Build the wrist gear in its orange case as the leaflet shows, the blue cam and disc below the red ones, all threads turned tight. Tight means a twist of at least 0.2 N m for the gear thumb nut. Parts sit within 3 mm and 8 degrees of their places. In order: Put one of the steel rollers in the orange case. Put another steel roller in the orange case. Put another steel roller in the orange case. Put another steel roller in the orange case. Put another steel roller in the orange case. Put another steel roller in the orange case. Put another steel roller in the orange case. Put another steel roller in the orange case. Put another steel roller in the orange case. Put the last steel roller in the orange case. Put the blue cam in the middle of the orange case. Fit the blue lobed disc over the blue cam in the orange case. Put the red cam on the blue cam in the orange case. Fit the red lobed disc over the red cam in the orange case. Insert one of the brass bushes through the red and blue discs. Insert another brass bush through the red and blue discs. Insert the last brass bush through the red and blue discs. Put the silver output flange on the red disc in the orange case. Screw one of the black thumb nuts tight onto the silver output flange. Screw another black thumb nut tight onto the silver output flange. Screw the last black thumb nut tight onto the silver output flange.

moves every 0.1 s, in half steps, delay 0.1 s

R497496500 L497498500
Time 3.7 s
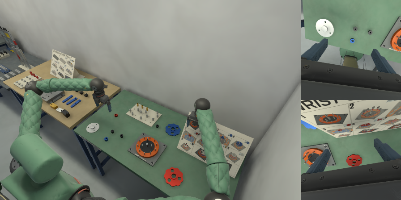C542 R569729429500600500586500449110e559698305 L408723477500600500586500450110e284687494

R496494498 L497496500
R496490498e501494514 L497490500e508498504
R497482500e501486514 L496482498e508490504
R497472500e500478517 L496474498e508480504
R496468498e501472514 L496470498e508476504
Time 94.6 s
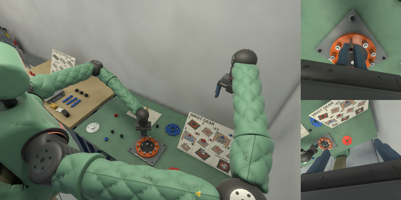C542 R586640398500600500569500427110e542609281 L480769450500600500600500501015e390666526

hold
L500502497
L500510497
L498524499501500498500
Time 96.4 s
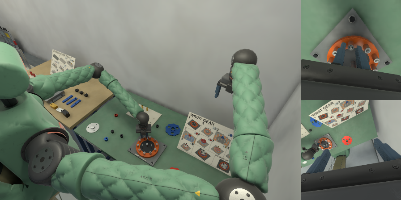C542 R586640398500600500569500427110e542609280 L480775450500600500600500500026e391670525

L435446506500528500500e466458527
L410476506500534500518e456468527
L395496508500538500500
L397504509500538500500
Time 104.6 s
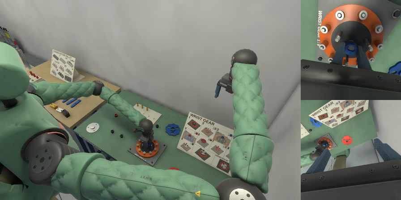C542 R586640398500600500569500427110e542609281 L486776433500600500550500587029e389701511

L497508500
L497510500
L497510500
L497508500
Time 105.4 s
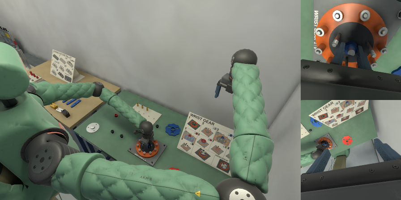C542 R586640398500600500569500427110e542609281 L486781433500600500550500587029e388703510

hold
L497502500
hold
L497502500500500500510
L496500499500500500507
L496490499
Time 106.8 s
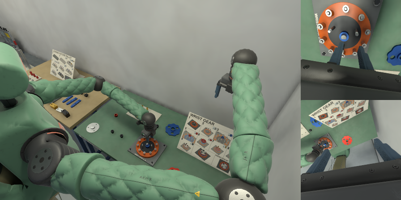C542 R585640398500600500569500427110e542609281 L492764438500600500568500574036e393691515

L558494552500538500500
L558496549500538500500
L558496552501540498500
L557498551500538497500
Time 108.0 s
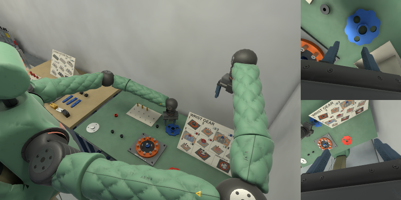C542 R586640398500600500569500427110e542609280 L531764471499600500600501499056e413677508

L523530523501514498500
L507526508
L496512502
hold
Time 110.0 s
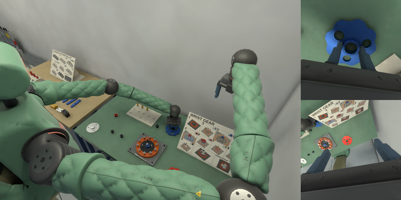C542 R586640398500600500569500427110e542609280 L538787477500600500599500485042e419687497

L497496500500500500490
L497496500500500500490
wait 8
L498476499
L498456499500498500500
L497430500500490500500
L493416500500478500500
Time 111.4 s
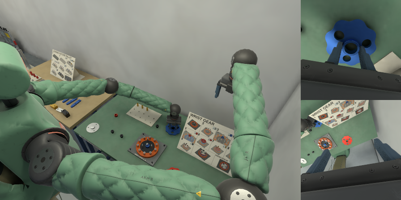C542 R586640398500600500569500427110e542609280 L538783477500600500599500485042e419685498

L483412489500470500500
L468424476500464500500
L451448462500464500500
L439462451500462500500
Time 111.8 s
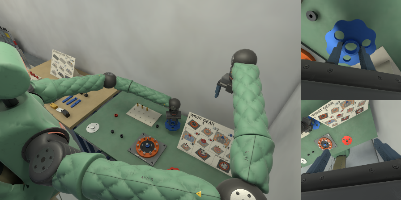C542 R585640398500600500569500427110e542609280 L535767475500600500600500505042e415678505

L435476447500462500500
L433482443500462500500
L431488442499462502500
L431488445499464502500
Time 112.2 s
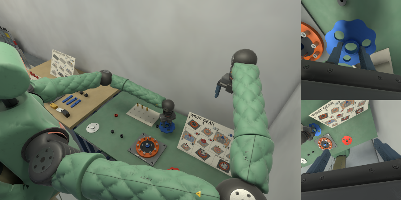C542 R586640398500600500569500427110e542609280 L522762464501600501595499532042e407678512

L430488444500462500500
L431488445500462500500
L431486445500464500500
L433486443499464502500
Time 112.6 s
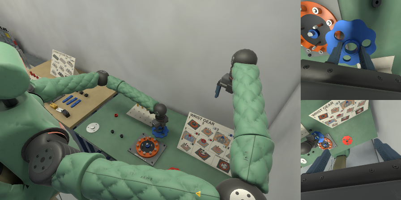C542 R586640398500600500569500427110e542609280 L509760452501600501582499557042e400681515

L431488442499462502500
L430490444500462500500
L431500445500464500500e479540491
L439512451500466500500
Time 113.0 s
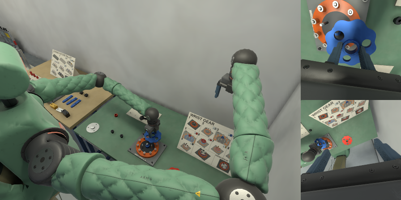C542 R586640398500600500569500427110e542609280 L495758440500600500564499577042e395686516

L462522468500478500500
L483526487
L494516498
L497504500
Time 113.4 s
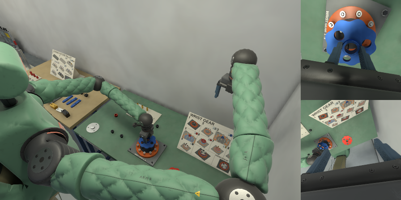C542 R585640398500600500569500427110e542609280 L487762433500600501550499586042e391693515

hold
hold
L496502499
L497510500
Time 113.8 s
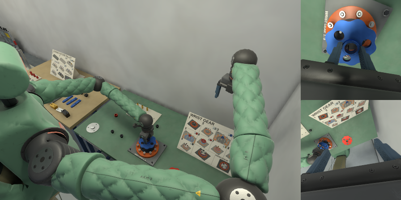C542 R586640398500600500569500427110e542609281 L487764433500600500551500586042e391693514

L498530499
L498544499498500499500
L497536500
L496516502
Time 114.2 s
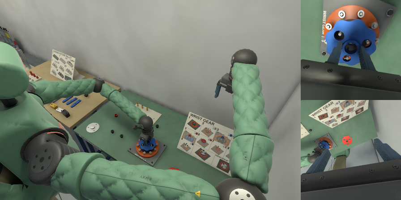C542 R586640398500600500569500427110e542609281 L487770433500600500551500586042e391696513

L497506500
L497504500
L497500500
hold
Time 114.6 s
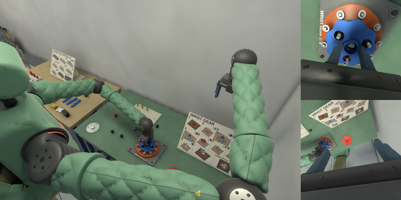C542 R586640398500600500569500427110e542609280 L487773433500600500551500586042e390698513

hold
hold
L497502500
L497506500
L496506499
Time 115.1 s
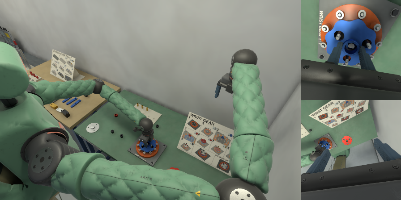C542 R586640398500600500569500427110e542609281 L487774433500600500551500586042e390698512

L496504499
hold
hold
hold
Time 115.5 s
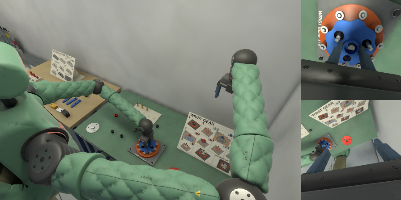C542 R586640398500600500569500427110e542609281 L486776433500600500551500586042e389699512

L498498499
L498500499
L497504500
L497506500
L497508500
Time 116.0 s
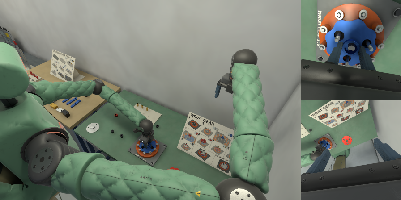C542 R586640398500600500569500427110e542609281 L487777433500600500551500586042e390699512

L497508500
L497508500
L496506499
hold
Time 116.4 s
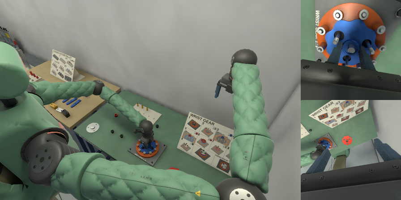C542 R586640398500600500569500427110e542609281 L487779433500600500551500586042e389700511

hold
L497498500
L497500500502500501510
R496496499 L497498500502500501506
R494496498500500500460 L497496500
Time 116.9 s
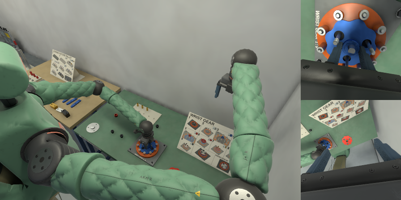C542 R585640398500600500569500427110e542609281 L487779433500600500551500586047e390700511

R488506496500500500460 L498482499
R482522494501500498460 L497466500
R472548491501502498473 L491442505500504500500
R461574488 L483420515500510500500
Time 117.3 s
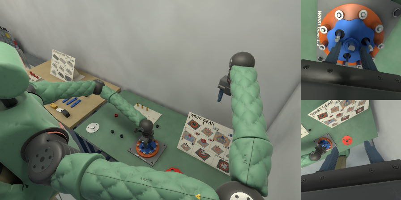C542 R584644397500600500569500427056e541610279 L486775433500600500551500586048e390699512

R454588485500504500500e499530484 L465430539500518500500
R451594485 L444458563500524500497
R450594487500504500500 L429486582500526500500
R450596487 L427498585500526500500
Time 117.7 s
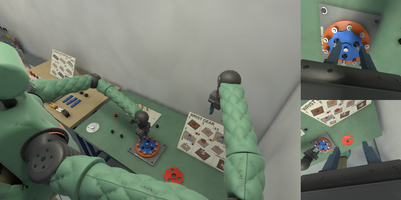C542 R575663394501600500567500426056e540616272 L478764443500600501562499578045e383690520

R451596485500502500500 L427504585499526502500
R454592485500502500500e499528492 L431504580499526502500
R453594482502504501500e497524490 L429504579500526500500
R452596483502504501500e501526496 L429504582500526500500e420466532
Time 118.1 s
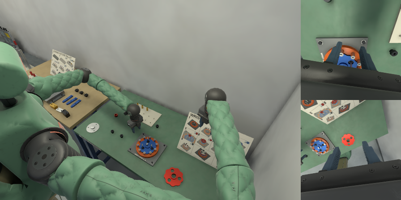C542 R565684391501600500565499424056e539623267 L464765461500600500576500565045e364684530

R452596483500504500500e502528501 L428504581500524500500e421464527
R451596485e504526505 L427504585500524500500
R451594485500502500500 L427506582500526500500
R453592486500502500500 L429504582500526500500
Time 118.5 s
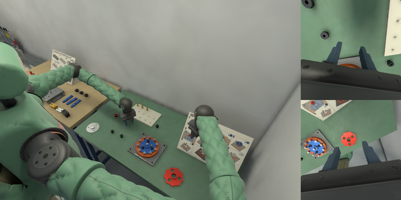C542 R556705387500600500564500423056e537628264 L449766478501600500587499550045e345676536

R452596483500504500500 L428504584500526503500
R452596483 L428504584500526503500
R452598483500504500500e508524516 L428504584500526500500
R452598483 L428504584500526500500
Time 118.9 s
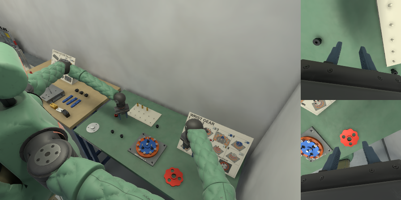C542 R547726384500600500562500421056e537635262 L434767495500600500595500532045e327670539

R453592486502502501500 L429506582500526500500
R451596485502504501500 L427510582500526500500e434474497
R454594485 L433518574500524500500e447478497
R455598483500504500500 L442530566500520500500e461490495
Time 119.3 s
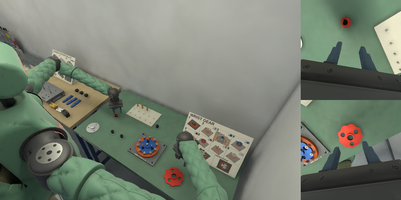C542 R537746381500600500560500420056e538640264 L420769512500600500599500514045e309664539

R463596486 L461534544500512500500e485502496
R469590491 L484530518
R480568493 L498520503
R491544495e509516527
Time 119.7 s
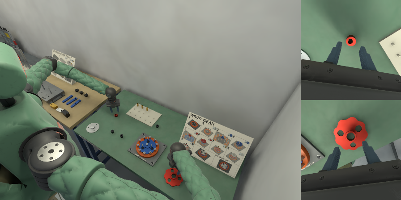C542 R530766379500600500559500419056e539647269 L414776520500600500600500506045e303662538

R497518498
R498502499
L497496498
hold
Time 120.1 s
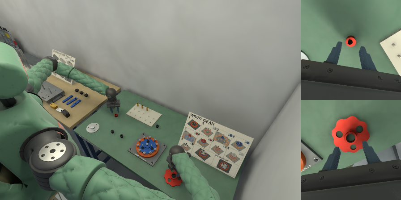C542 R530770379500600500559500419056e540649271 L414777520500600500600500507045e303663538

hold
hold
hold
R498496499 L501500498
hold
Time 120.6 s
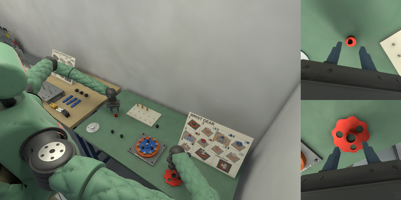C542 R530770379500600500559500419056e540649271 L414777520500600500600500507045e303663538

hold
R496496499
hold
L497510500
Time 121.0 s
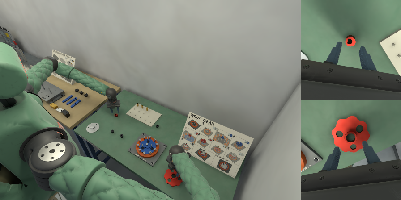C542 R529770379500600500559500419056e540649271 L414777520500600500600500507045e303663538

L497542500
L498562499
L498550499
L498526499
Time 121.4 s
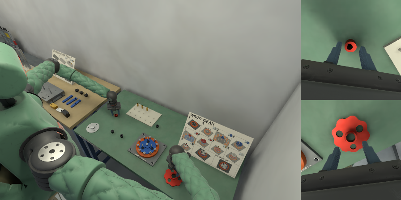C542 R529770379500600500559500419056e540649271 L414786520500600500600500507045e306667537

hold
hold
hold
L498498499500502500460
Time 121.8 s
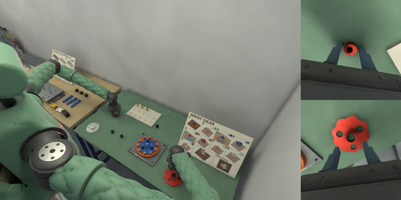C542 R529770379500600500559500419056e540649271 L414788520500600500600500507045e306668537

L498498499500502500460
L497498500500500500460
L497498500500498500490
L498498499500500500490
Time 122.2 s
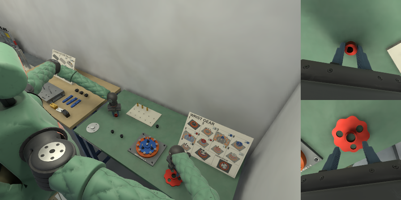C542 R529770379500600500559500419056e540649271 L414788520500600500600500506029e307668537

L498498499500500500490
hold
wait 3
L498480499
L502460497501496498500
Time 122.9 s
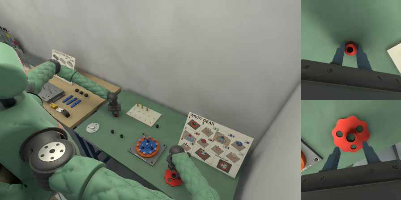C542 R529770379500600500559500419056e540649271 L414788520500600500600500506029e307668537

L517438478501480498500
L534432456500460500500e530492508
L553444435500442500500
L565464419500432500500
